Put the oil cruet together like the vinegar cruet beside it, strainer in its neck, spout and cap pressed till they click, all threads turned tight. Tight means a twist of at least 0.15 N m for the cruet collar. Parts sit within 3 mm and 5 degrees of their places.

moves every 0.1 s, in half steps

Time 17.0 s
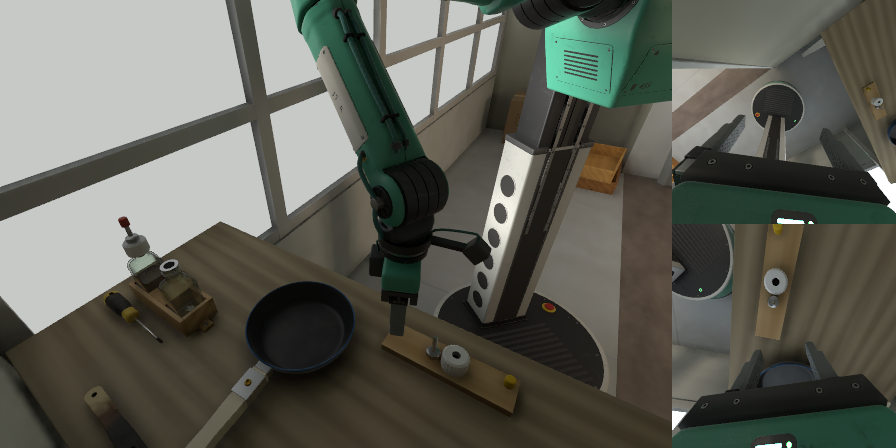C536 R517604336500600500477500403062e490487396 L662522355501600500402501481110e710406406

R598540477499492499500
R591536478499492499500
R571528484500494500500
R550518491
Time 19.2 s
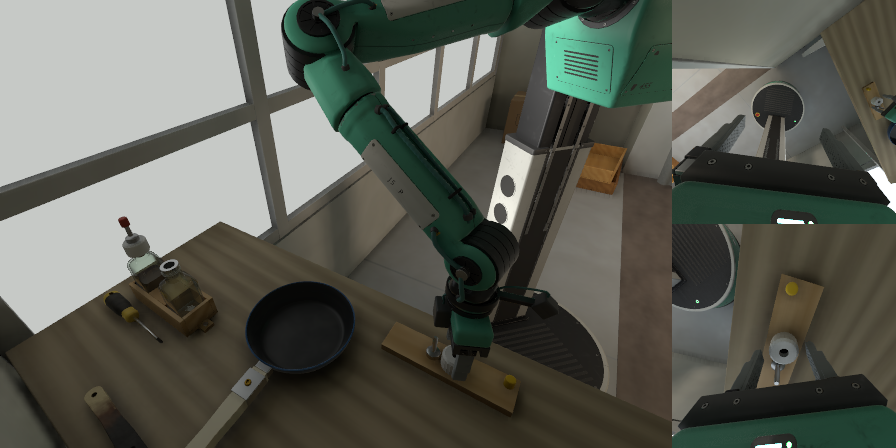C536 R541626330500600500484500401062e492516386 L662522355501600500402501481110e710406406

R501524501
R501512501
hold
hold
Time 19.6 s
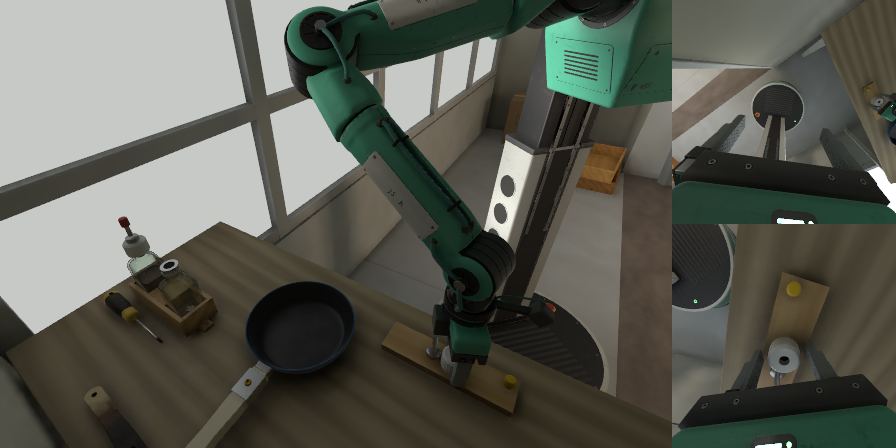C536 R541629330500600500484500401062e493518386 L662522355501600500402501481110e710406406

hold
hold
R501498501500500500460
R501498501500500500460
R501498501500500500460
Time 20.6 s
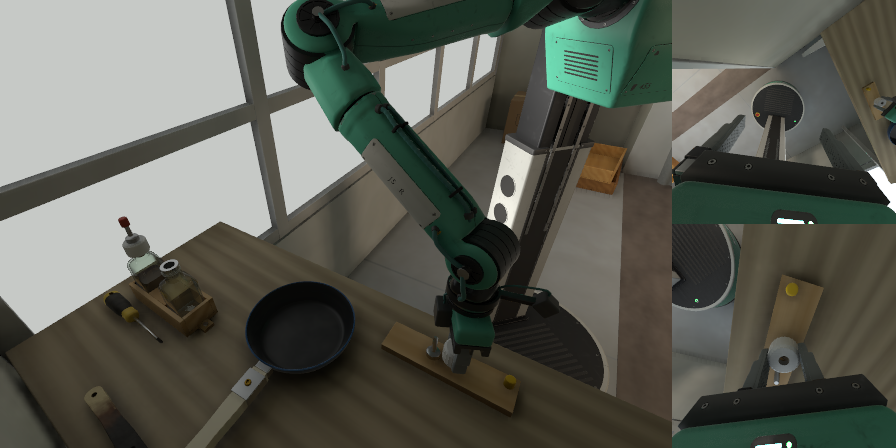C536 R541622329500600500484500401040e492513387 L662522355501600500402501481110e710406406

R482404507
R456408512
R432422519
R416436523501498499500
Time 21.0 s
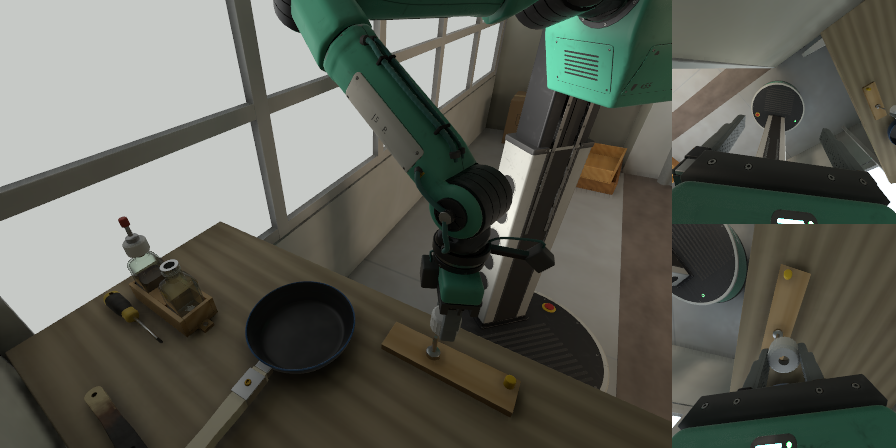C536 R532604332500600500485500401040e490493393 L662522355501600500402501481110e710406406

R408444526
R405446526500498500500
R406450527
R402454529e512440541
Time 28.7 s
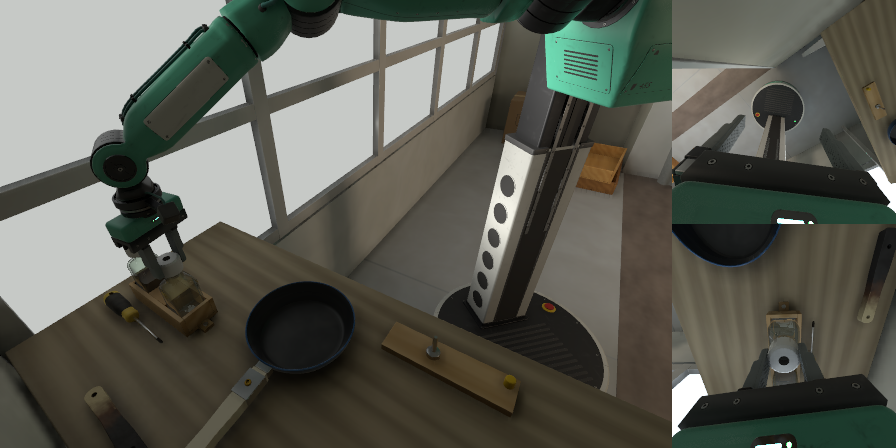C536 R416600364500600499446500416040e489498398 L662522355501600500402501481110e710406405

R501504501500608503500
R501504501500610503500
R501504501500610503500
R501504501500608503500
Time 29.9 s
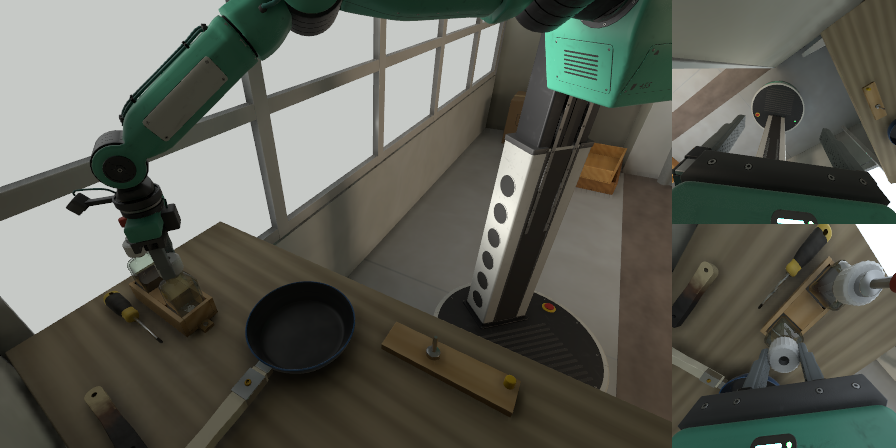C536 R416600364500600499478501598040e489498396 L662522355501600500402501481110e710406405

R501504504501608501500
R501504501501608501500
R503504503501610501500
R503504503503608503500
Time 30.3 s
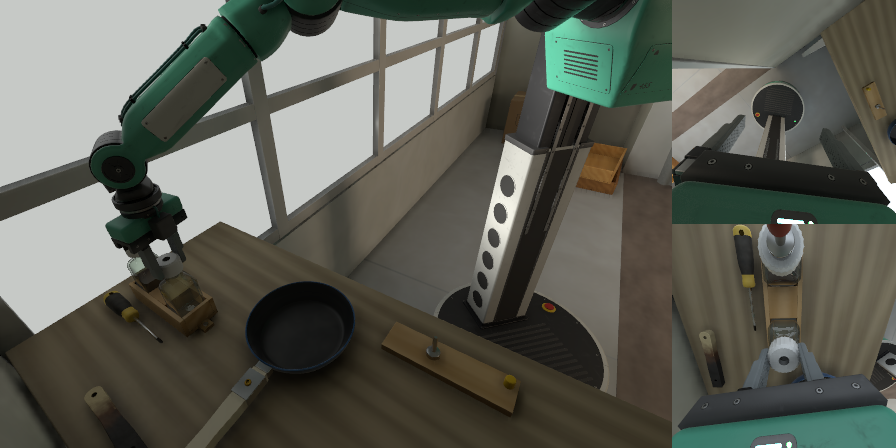C536 R416600363501600499553500585040e489498396 L662522355501600500402501481110e710406405

R503504503501608501500
R501504504501608501500
R504504504501610501500
R504504504501610501500
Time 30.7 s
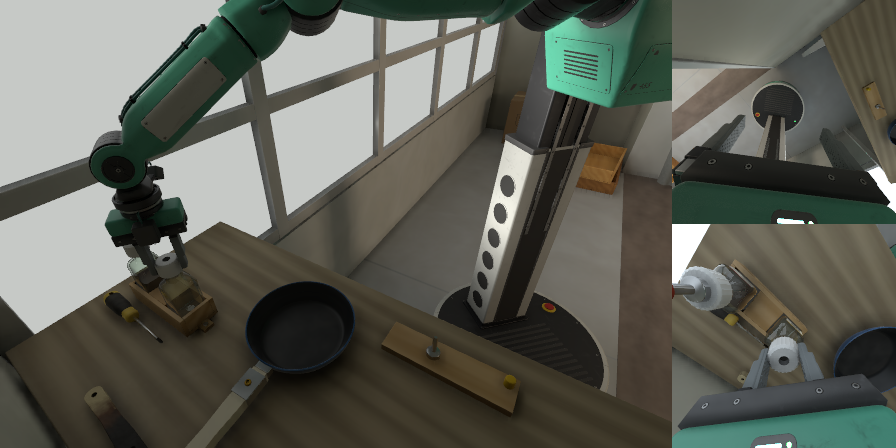C536 R416601364501600499598500522040e489498395 L662522355501600500402501481110e710406405

R504504504501608501500
R503502503501608501500
R503502503501608501500
R503502503501602501500
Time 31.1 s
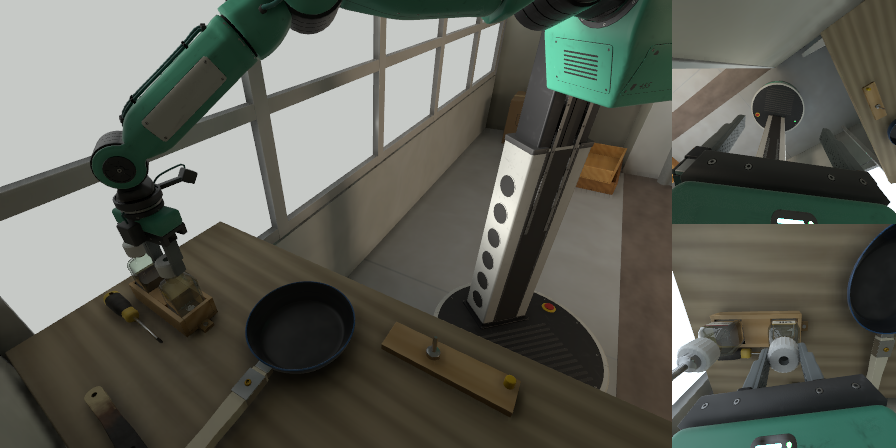C536 R416601364500600499585499447040e489497395 L662522355501600500402501481110e710406405

R504502504501566501500
R504502504503526500500
hold
hold
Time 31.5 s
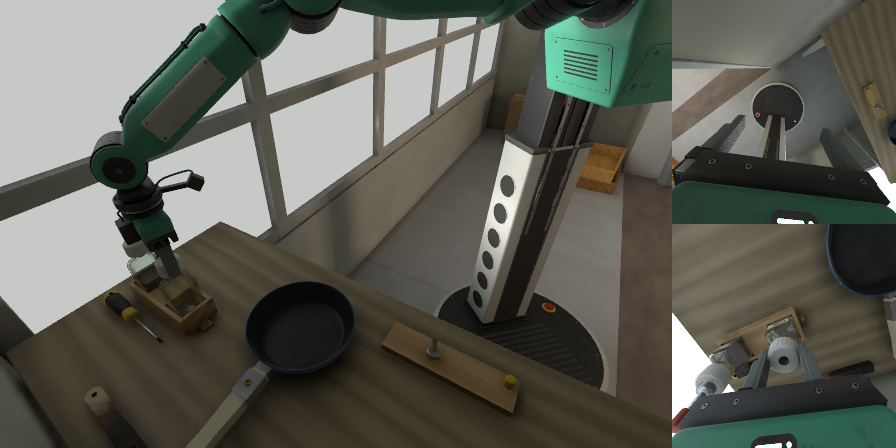C536 R416601363500600499566499425040e489497395 L662522355501600500402501481110e710406405

R504502504503500500519
hold
hold
R501498501500500500500
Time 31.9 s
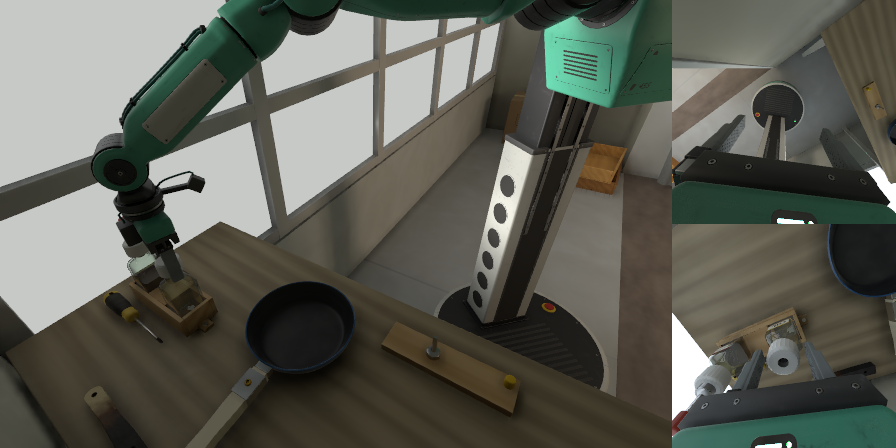C536 R416601364500600500566500425059e489498395 L662522355501600500402501481110e710406405

R503496503500494500500
R503496503500456500500
R503496503500414500500
R503498503501392499500
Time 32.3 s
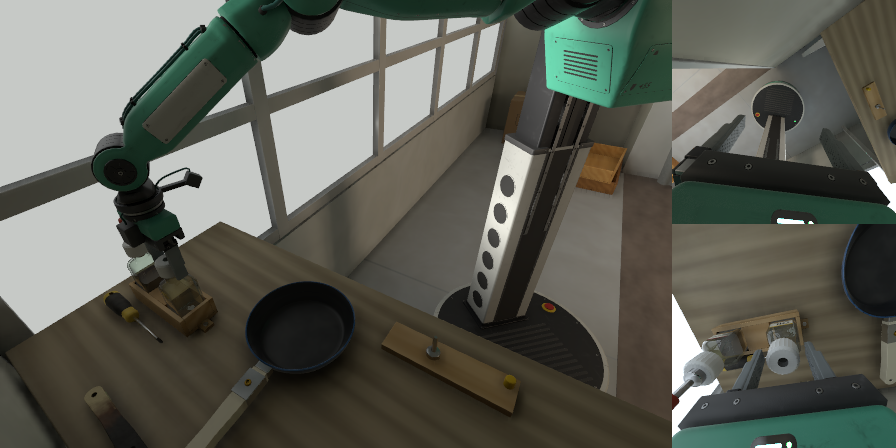C536 R416601364500600500586500449059e489497395 L662522355501600500402501481110e710406405

R501496501501388499500
R501496501501388499500
R503496503500386497500
R503498503500388497500
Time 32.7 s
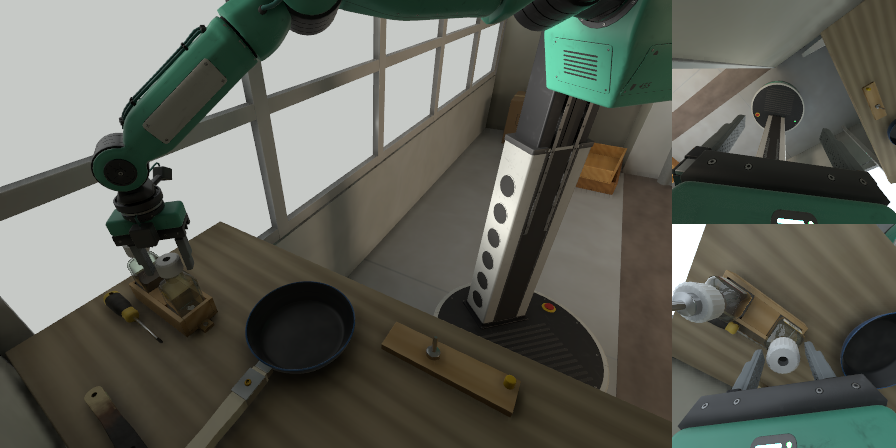C536 R416601364500600500596500528059e489498395 L662522355501600500402501481110e710406405

R503498503501388499500
R503498500501388499500
R503496500501388499500
R503496503501386499500
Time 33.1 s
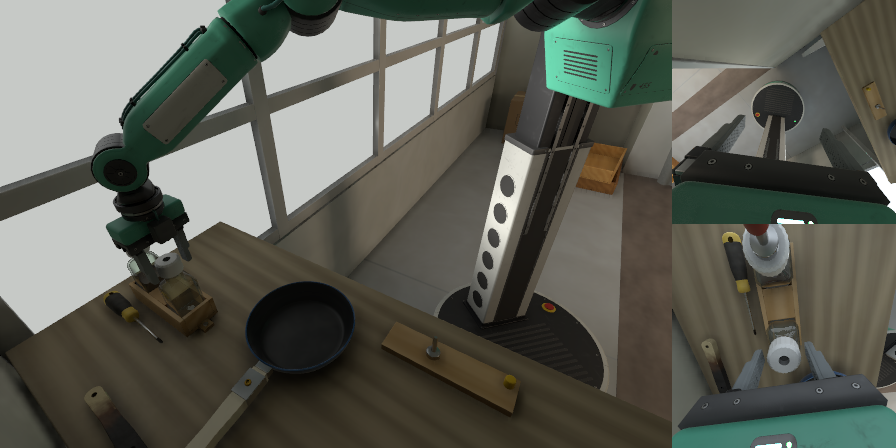C536 R416601364500600501554499584059e489498395 L662522355501600500402501481110e710406405

R503496503501388499500
R503496503500388497500
R501496501500388497500
R501496501501386499500
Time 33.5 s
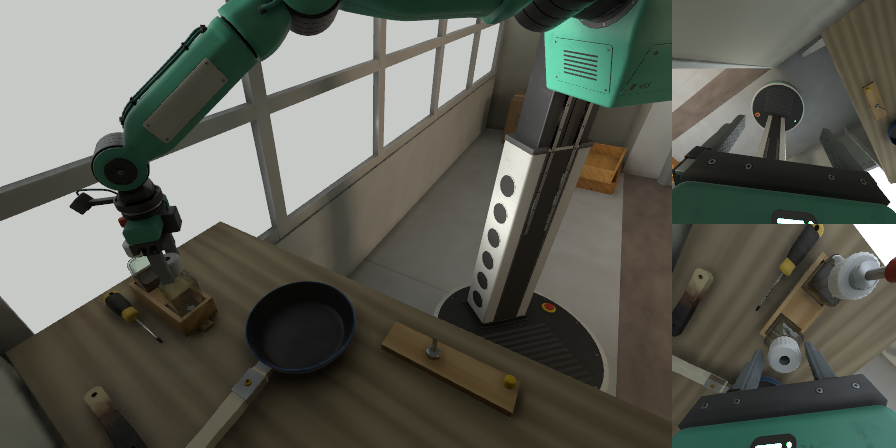C536 R416601364500600500466500594059e489498396 L662522355501600500402501481110e710406405

R501498501500386500500
R503498503500388500500
R503496503501388499500
R503496503501388499500
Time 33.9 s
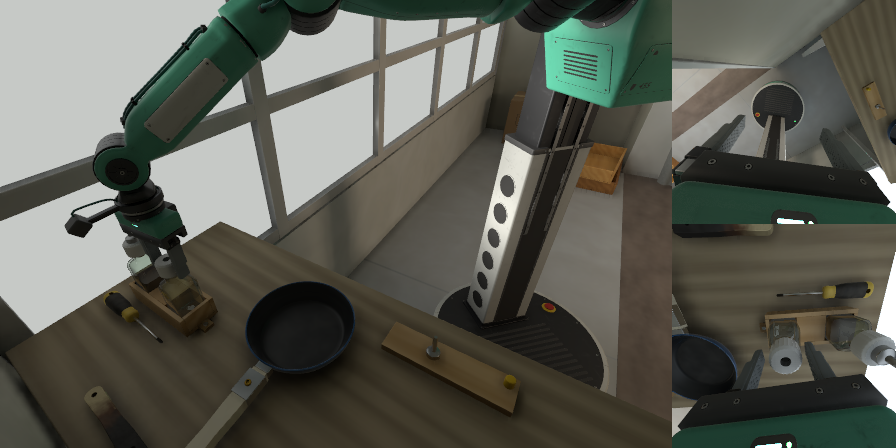C536 R416601364500600500408500539059e489497396 L662522355501600500402501481110e710406405

R503496503501388499500
R503496503501388499500
R501496501501386499500
R501496501501388499500
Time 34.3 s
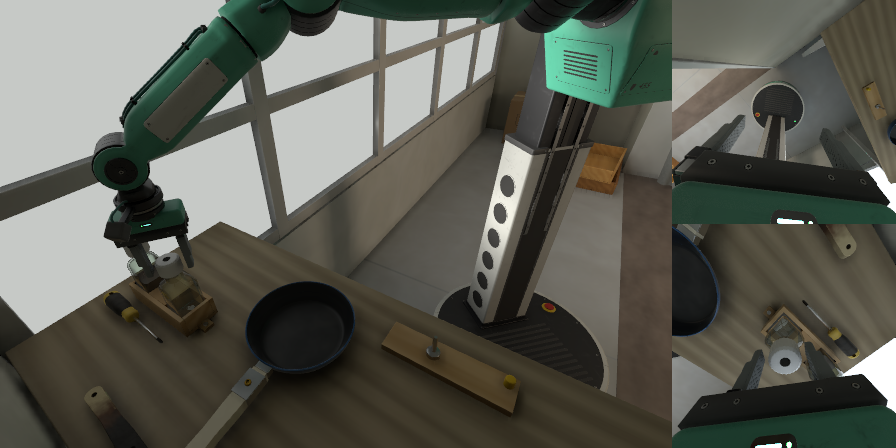C536 R416601364500600500409500459059e489498397 L662522355501600500402501481110e710406405

R501496501500388500500
R503496503500388500500
R503496503501386499500
R503496503501388499500
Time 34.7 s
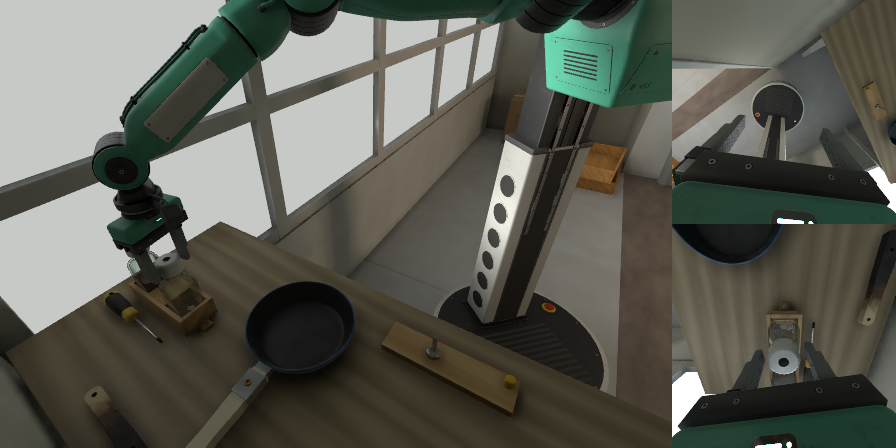C536 R416601364500600500467500406059e489498397 L662522355501600500402501481110e710406405

R503498503501396499500
R501498501500434500500
R501496501500474500500
R503496503
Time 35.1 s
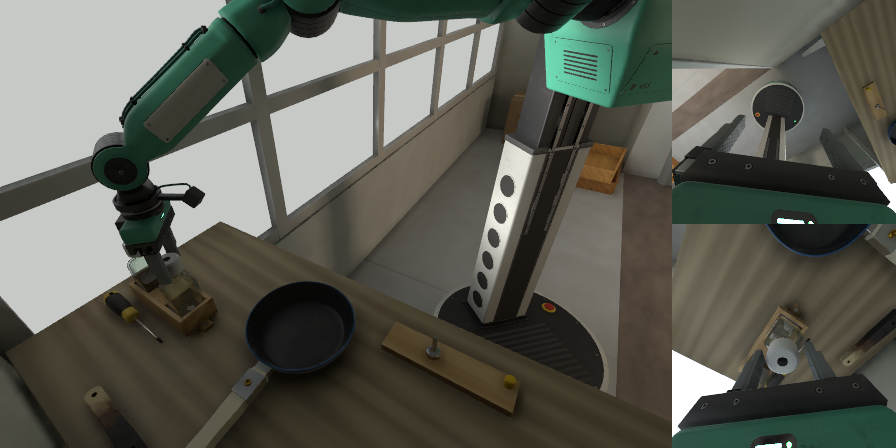C536 R416601364500600500517500401059e489498397 L662522355501600500402501481110e710406405

hold
R503498503500500500460
R501496501500500500460
R501496501500500500460
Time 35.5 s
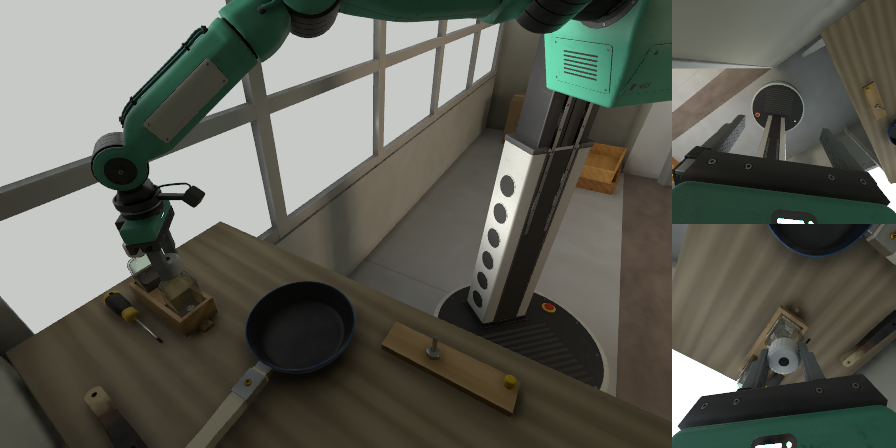C536 R416601364500600500517500401041e489498397 L662522355501600500402501481110e710406405

R504496501500500500490
R504496501499508501490
R503498503499546501490
R501498501499588501500
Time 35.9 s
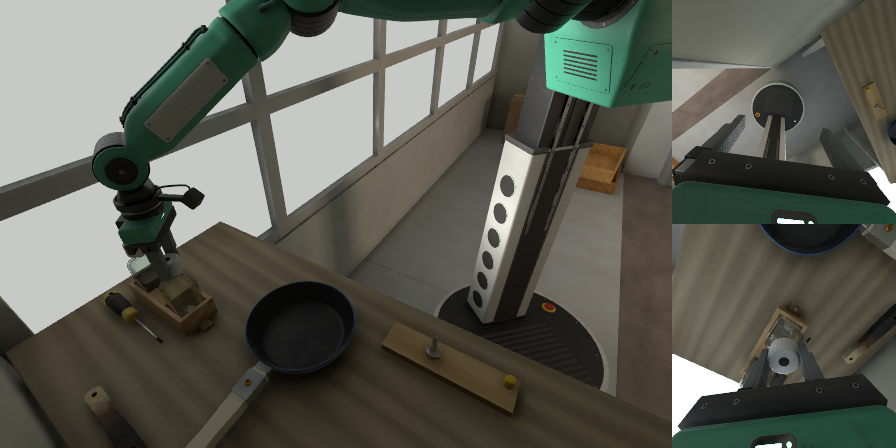C536 R416601364500600500504500400041e489498397 L662522355501600500402501481110e710406405

R501498501499608501500
R500498503499612501500
R500498503499612501500
R500498503500612503500
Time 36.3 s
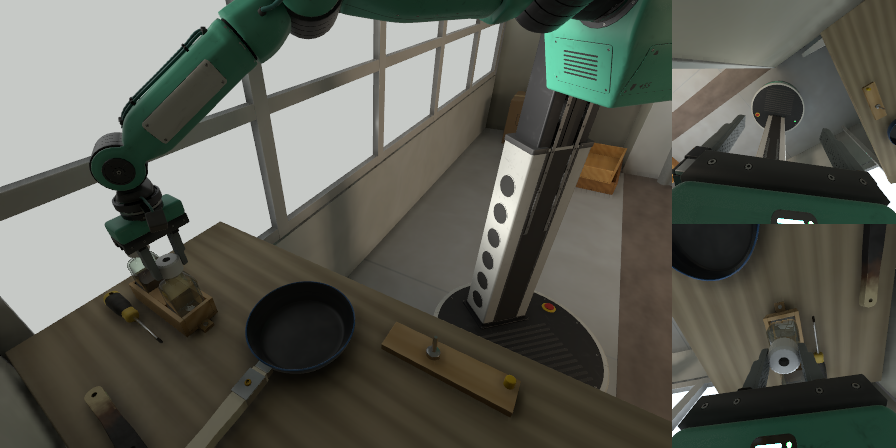C536 R416601363501600500431501428041e489499396 L662522355501600500402501481110e710406405

R500498503499612504500
R499498504499612504500
R499498504499612504500
R497500506501614504500
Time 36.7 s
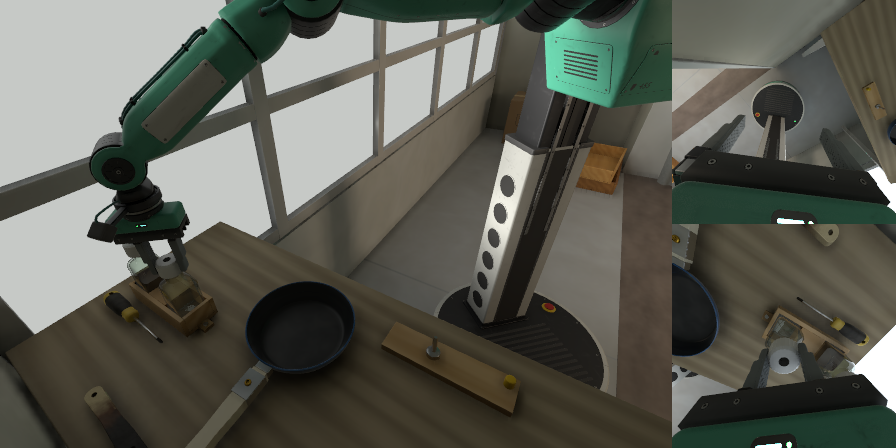C536 R416601363501600499400501501041e489499396 L662522355501600500402501481110e710406405

R497500506501614504500
R497500506501614504500
R499500507501612504500
R499500507503612506500
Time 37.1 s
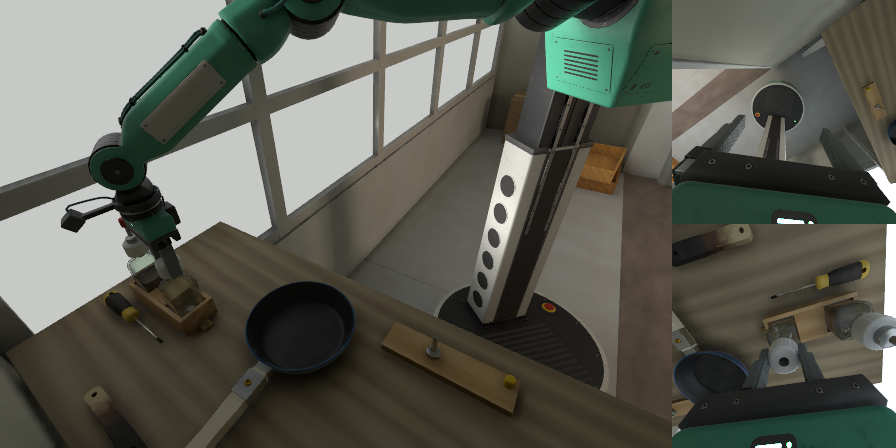C536 R416601363502600499433502574041e489499395 L662522355501600500402501481110e710406405

R500500508503612506500
R500500508503612506500
R500502508503612503500
R500502508503612503500
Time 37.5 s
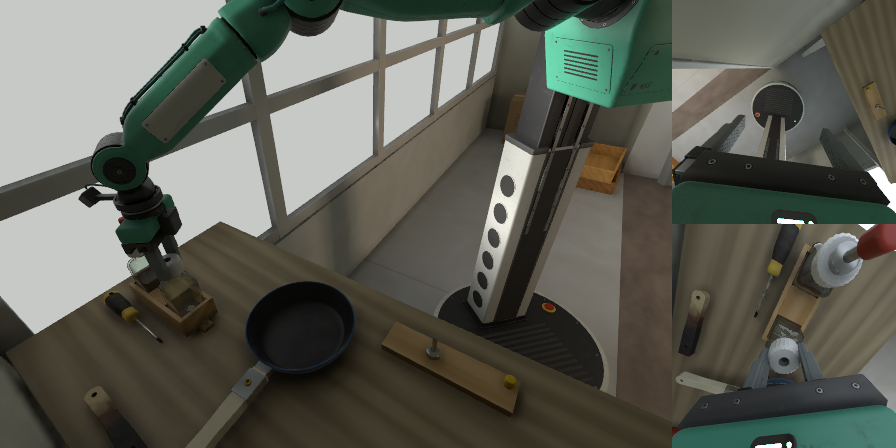C536 R416601364501600498508502600041e489498395 L662522355501600500402501481110e710406405

R503502509503612503500
R504502507504614501500
R504502507504614501500
R506502506503612503500
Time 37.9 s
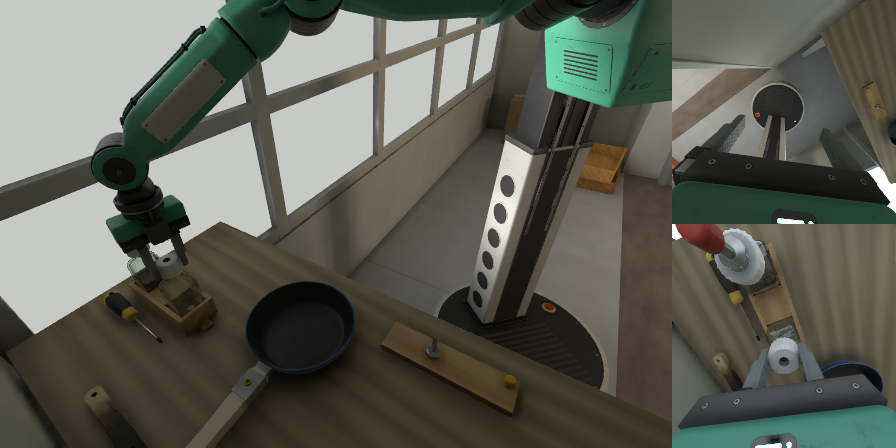C536 R416601364500600499579501562041e489498395 L662522355501600500402501481110e710406405

R506502506501612501500
R506502506501612501500
R504502504501612501500
R506502503501612501500
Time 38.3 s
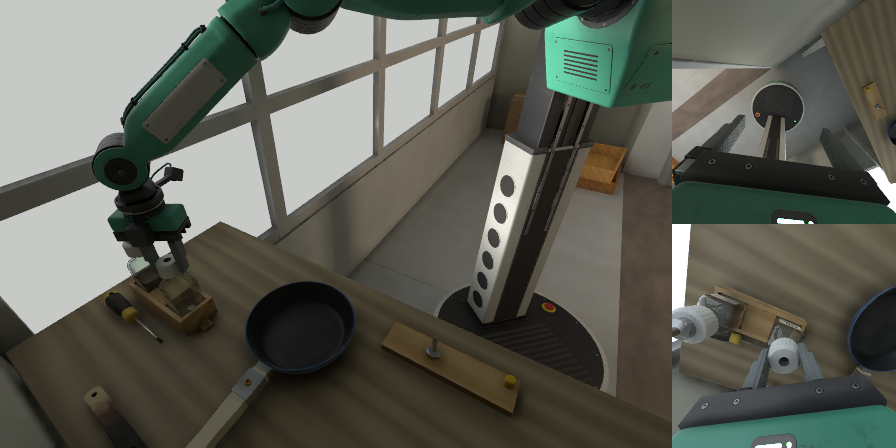C536 R416602364500600499599500485040e489497394 L662522355501600500402501481110e710406405

R506504503501612501500
R503504503500606500500
R503504503500568500500
R503504503501526501500
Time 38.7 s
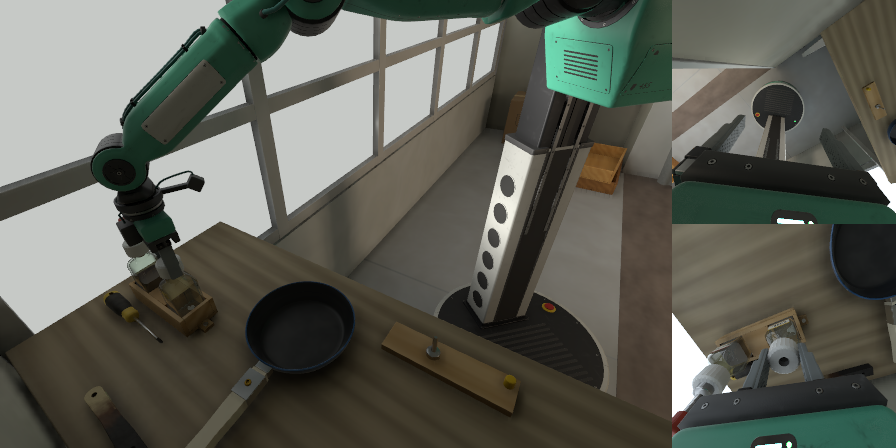C536 R416602364501600499566499425040e490498394 L662522355501600500402501481110e710406405

hold
R504502504
hold
hold
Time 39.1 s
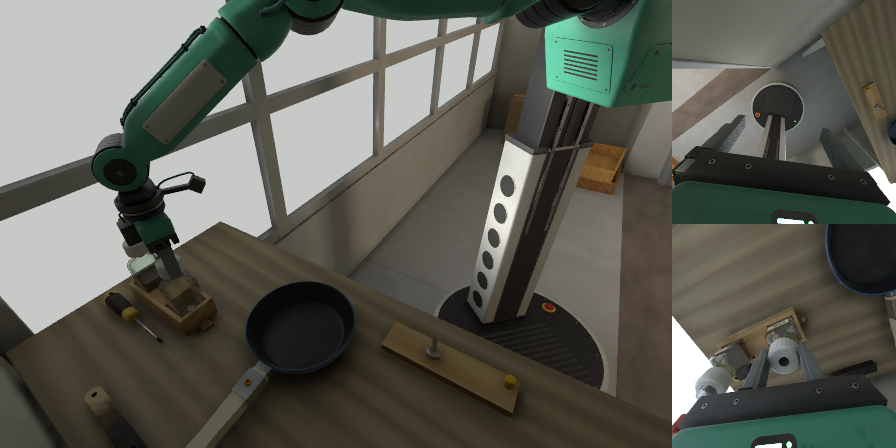C536 R416602364500600500564499424040e490498394 L662522355501600500402501481110e710406405

R503504503501498501519
hold
R503502503
hold
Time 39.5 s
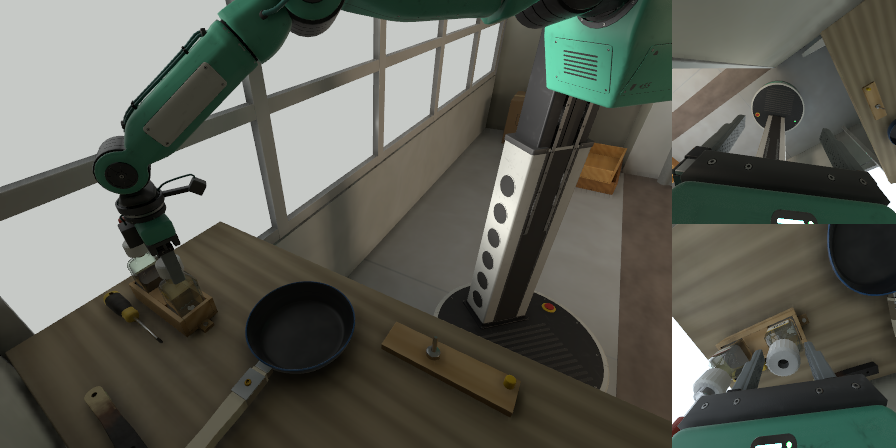C536 R416603364500600500565500424059e490498394 L662522355501600500402501481110e710406405

R503496503500492500500
R503496503500456500500
R503496503501418499500
R501496501501398499500
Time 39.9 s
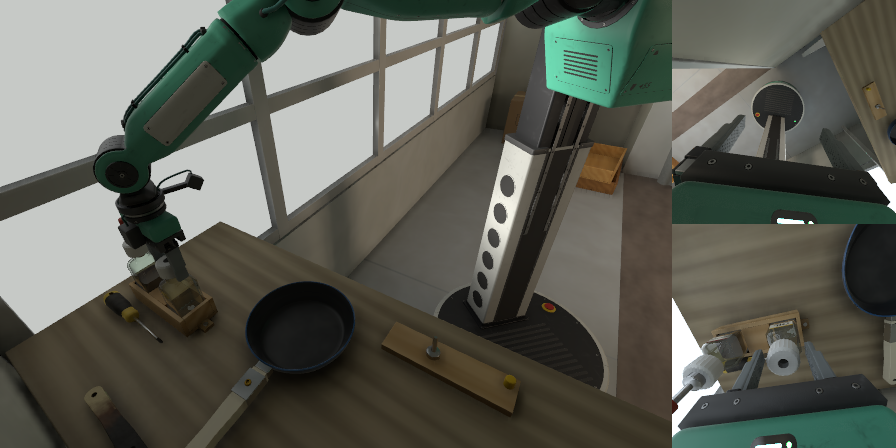C536 R416602364500600500585500447059e490498394 L662522355501600500402501481110e710406405

R501496501500394497500
R503496503500394497500
R504496501501394499500
R503496500500394500500
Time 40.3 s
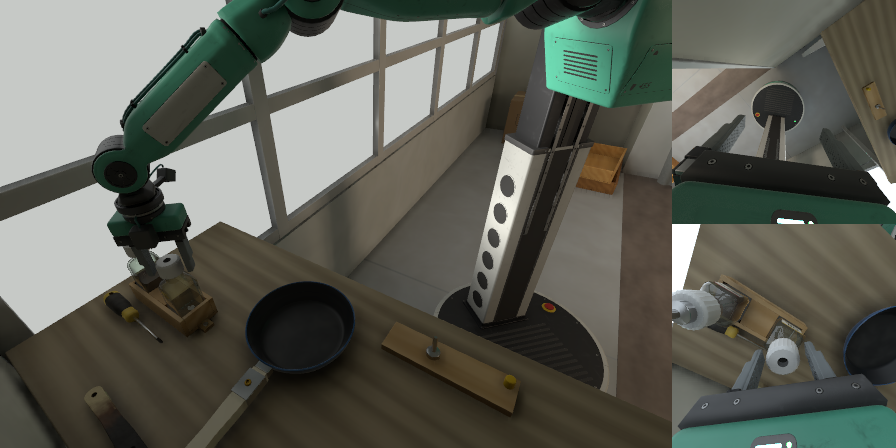C536 R416602364500600501598500521059e489498394 L662522355501600500402501481110e710406405

R501496501500394497500
R501496501501394499500
R503496503501394499500
R503496503501394499500
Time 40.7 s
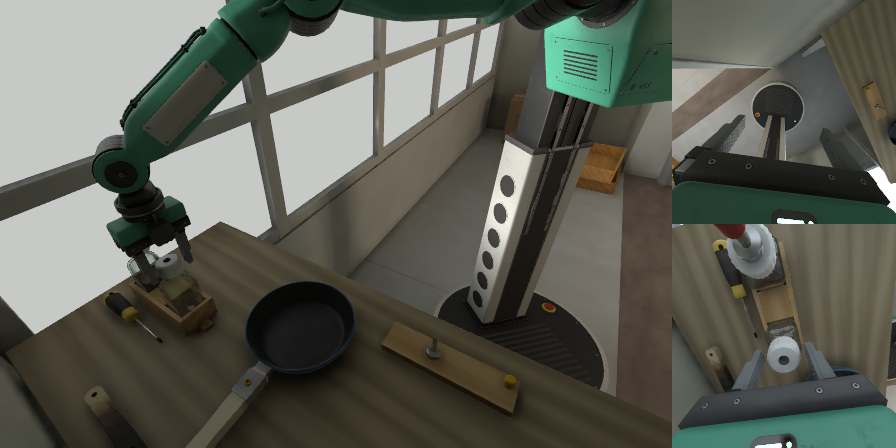C536 R416602363500600501563500577059e489498394 L662522355501600500402501481110e710406405

R503496503501400499500
R501496501500438500500
R501496501499476499500
hold
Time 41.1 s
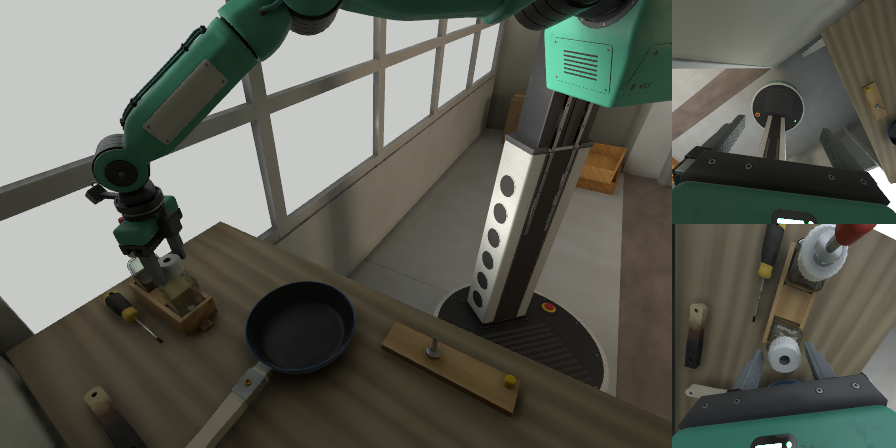C536 R416602364500600500511500599059e489498395 L662522355501600500402501481110e710406405

R503498503500500500500
hold
hold
R503496503500500500460
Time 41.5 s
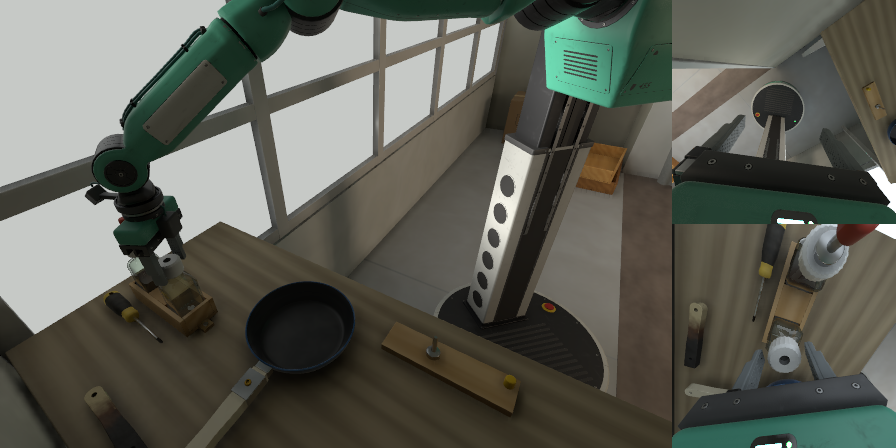C536 R416602364500600500511500599059e489498395 L662522355501600500402501481110e710406405

R503498503500500500460
R501498501500500500460
R501498501500500500460
R501498501500508500490
